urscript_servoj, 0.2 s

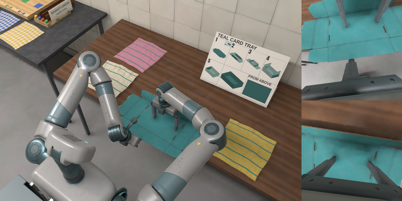R joints 101 15 -102 90 -80 81 -107, 618 -13 15, 0 0 -100, 0 -100 0, 128. L joints 114 12 -120 143 62 -75 135, 455 54 -10, 48 0 -88, -1 -100 0, 0. Torso joints 509. Base. Camera -120 -497 1257, 51 39 -77, 58 -81 -4
servoj([1.7657, 0.2680, -1.7736, 1.5740, -1.3880, 1.4212, -1.8665]) # right
rq_move(1) # right
servoj([1.9971, 0.2123, -2.0922, 2.4923, 1.0818, -1.3176, 2.3559]) # left
rq_move(255) # left
set_torso([0.509])
set_base([0.000, 0.000, 0.0000])

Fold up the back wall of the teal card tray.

servoj([1.7582, 0.2622, -1.7821, 1.5710, -1.3944, 1.4190, -1.8640]) # right
rq_move(0) # right
servoj([2.0204, 0.2225, -2.0869, 2.4821, 1.1050, -1.2974, 2.3307]) # left
rq_move(254) # left
set_base([0.000, 0.000, 0.0002])
